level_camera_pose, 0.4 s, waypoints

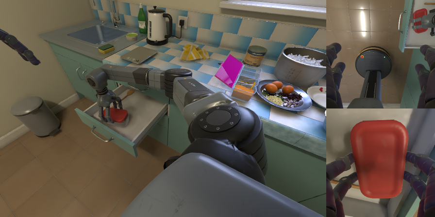R -312 661 600, 8 100 -1, -27 1 -96, 91, tips 22 -56 176, 22 54 176, -22 54 176, -22 -56 176. L -419 179 302, 0 100 0, 54 0 84, 151, tips 22 88 176, 22 -88 176, -22 -88 176, -22 88 176. Camera 747, 0 71 70, 100 0 0
R422665400508600499473501404091t500500500i500500500m500500500r500500500 L395545325500600500554500584151t500500500i500500500m500500500r500500500

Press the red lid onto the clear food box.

R424667399506600502473504404076t500524497i500462493m500465494r500538494
